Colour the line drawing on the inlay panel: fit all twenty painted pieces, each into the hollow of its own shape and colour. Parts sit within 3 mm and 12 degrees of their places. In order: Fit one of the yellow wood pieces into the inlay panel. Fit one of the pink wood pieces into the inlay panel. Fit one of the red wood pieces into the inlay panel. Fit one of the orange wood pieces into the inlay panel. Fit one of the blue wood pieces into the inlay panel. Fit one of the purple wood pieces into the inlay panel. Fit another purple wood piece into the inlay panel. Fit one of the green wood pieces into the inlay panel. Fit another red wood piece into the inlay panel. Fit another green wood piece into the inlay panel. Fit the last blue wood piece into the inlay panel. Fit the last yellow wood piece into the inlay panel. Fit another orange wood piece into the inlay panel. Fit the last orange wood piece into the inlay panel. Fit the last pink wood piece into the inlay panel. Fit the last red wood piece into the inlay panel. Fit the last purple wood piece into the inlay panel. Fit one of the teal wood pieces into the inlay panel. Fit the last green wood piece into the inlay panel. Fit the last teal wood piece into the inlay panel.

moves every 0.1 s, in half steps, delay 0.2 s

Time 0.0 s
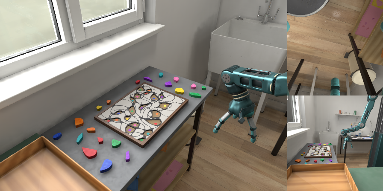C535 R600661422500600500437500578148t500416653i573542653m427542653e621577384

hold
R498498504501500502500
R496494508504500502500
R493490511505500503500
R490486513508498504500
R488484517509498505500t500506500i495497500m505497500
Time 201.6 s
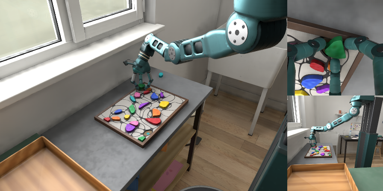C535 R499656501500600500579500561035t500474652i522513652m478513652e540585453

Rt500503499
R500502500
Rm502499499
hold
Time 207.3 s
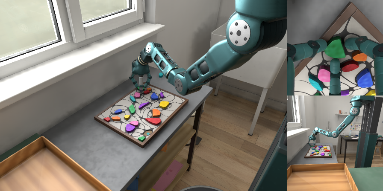C535 R498657498499600500589501454036t500476650i523513651m477514651e546609433

R502418506t500501500i501501500m499501500
R510406513500504500500i500500501m500500501
R519406524500508500500t500505498i496497499m504498499
R529416540499514498500t500501500i500500501m500500501
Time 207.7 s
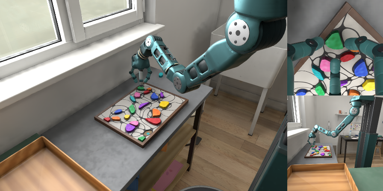C535 R499647499500600500588500453039t500471653i523513651m477513651e545607435

R539432556499520498500t500504499i496498499m504498499
R549450568499524498500t500499501i502501501m498501501
R554470575500526500500i502501501
R558484579500526500500
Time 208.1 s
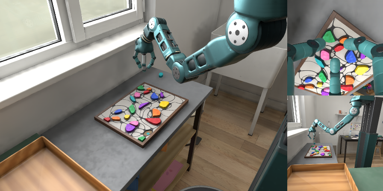C535 R505629507500600500583500445034t500474652i522512652m478513652e544600443

R560494582500526500500
R557498582502526499500
R555500579502526499500
R549500568503522500500
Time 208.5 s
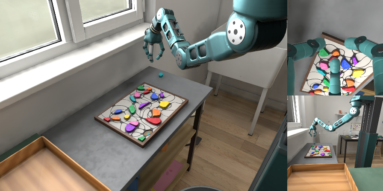C535 R517625523500600499571499430037t500473652i523513653m477513652e549590453

R541500555503516500500
R526500536503510500500
R511500517
hold
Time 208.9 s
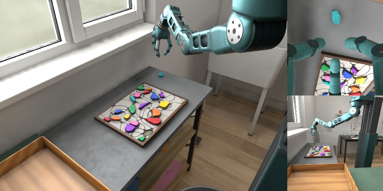C535 R527625538500600499559499420037t500473652i523513653m477513652e553579461

hold
hold
hold
hold
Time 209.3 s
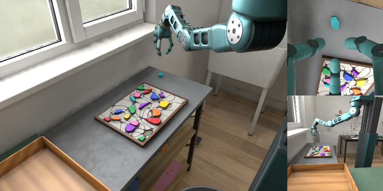C535 R528625540500600500558500418037t500473652i523513653m477513652e553577462

R500508500e498506501
R500520500e498518501
R500534500e498532501
R500546500e500540500
R500548500e500540500
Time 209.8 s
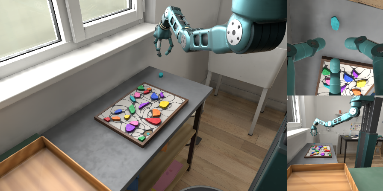C535 R528627540500600500558500418037t500473652i523513653m477513652e553578462

R500540500e500538500
R500536500e498538501
R500538500e498540501
R500540500e498540501
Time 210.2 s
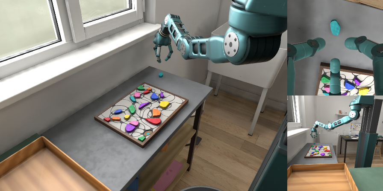C535 R528636540500600500558500418037t500473652i523513653m477513652e553587462

R500540500e500540500
R500538500e500538500
R499536498e500538500
R499536498e498536501
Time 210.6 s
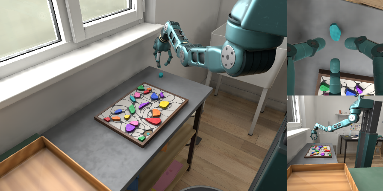C535 R528645540500600500558500418037t500473652i523513653m477513652e553595462

R500536500e498536501
R500536500e498538501
R500528500e500536503
Re498524501
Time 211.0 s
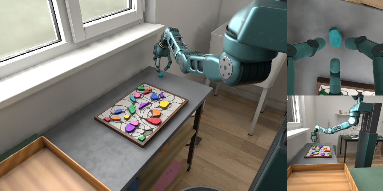C535 R528653540500600500558500418037t500473652i523513653m477513652e553603462

R500502500
hold
hold
hold
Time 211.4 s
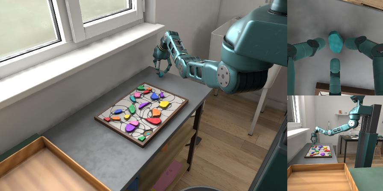C535 R528656540500600500558500418037t500473652i523513653m477513652e553608462

R500510500
R500520497
R500522497
R499518498t500502500i498499500m502499500
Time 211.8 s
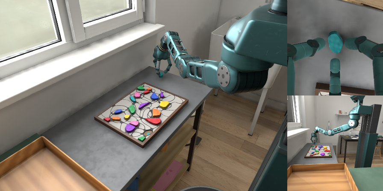C535 R528657540500600500558500418037t500473652i523513653m477513652e553608462

R500514500t500503499i496497498m503498499
R500508500t500502500i499499500m501499500
R500504500t500502499i497498499m503499499
Rt500502499i497498499m503498499
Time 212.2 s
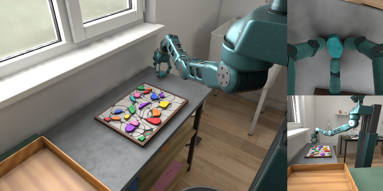C535 R528661540500600500558500418034t500475652i522512652m478513652e553610461

Rt500503501i497498501m503498501
Ri501501501m498501501
Rt500501500i498499499m501499499
Ri496498497m503499498
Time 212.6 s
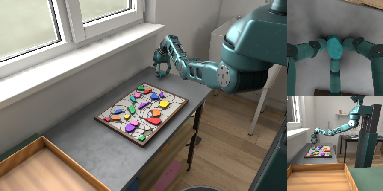C535 R528661540500600500558500418029t500477652i520511652m480511652e553610461

Rt500503498i493496497m506497498
Rt500504499i494497499
Rm504498500
hold
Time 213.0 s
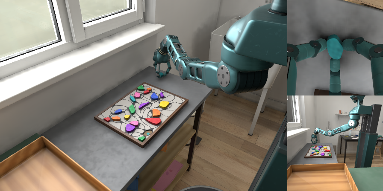C535 R528661540500600500558500418028t500477652i519511652m481511651e553610461

hold
R500498500
R500492500e498492501
R500484500e500482500
